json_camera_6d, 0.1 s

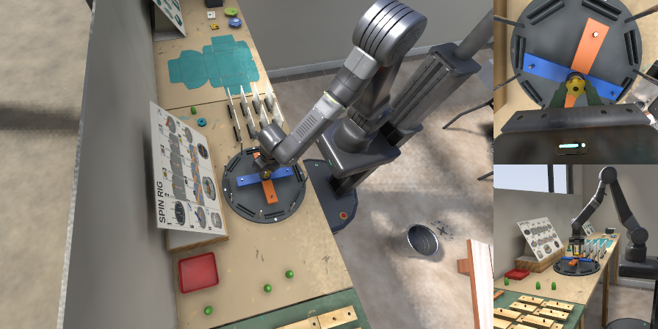R 74 28 914, -2 48 88, 77 -55 32, 35. Base. Camera 917, 2 -47 -88
{"arm": {"position": [0.074, 0.028, 0.914], "rotation": [-0.632, -0.689, 0.356, 0.775, -0.546, 0.318], "gripper": 0.035}, "base": [0.000, 0.000, 0.000]}

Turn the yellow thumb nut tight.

{"arm": {"position": [0.076, 0.029, 0.914], "rotation": [-0.228, -0.860, 0.457, 0.973, -0.189, 0.129], "gripper": 0.023}, "base": [0.000, 0.000, 0.000]}
